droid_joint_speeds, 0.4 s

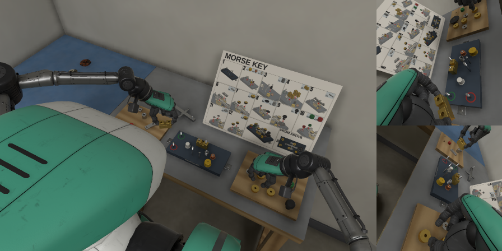R joints 73 75 -77 108 111 -59 -54, 431 -240 77, 0 0 -100, 23 97 0, 10, tips 16 29 124, 15 65 125, 6 43 74, -10 40 66, -21 39 59. L joints 109 58 -111 110 101 -43 -11, 481 128 121, 0 0 -100, -53 85 0, 24, tips 14 -20 124, 14 -73 125, 6 -45 63, -10 -43 56, -22 -42 51. Torso joints 284. Base. Camera -45 -220 849, 58 28 -77, 44 -90 1

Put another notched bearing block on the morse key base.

[0.00, 0.00, 0.00, 0.00, 0.00, 0.00, 0.00, 0.89, 0.000, 0.000, 0.000, 0.000, 0.000, 0.000, 0.000, 0.000, 0.000, 0.000, 0.000, 0.000, 0.000, 0.000, 0.000, -0.20, -0.32, 0.23, -0.22, 0.38, -0.16, -0.69, 0.91, 0.000, 0.000, 0.000, 0.000, 0.000, 0.000, 0.000, 0.000, 0.000, 0.000, 0.000, 0.000, 0.000, 0.000, 0.000, 0.000, 0.000, 0.000, 0.000]
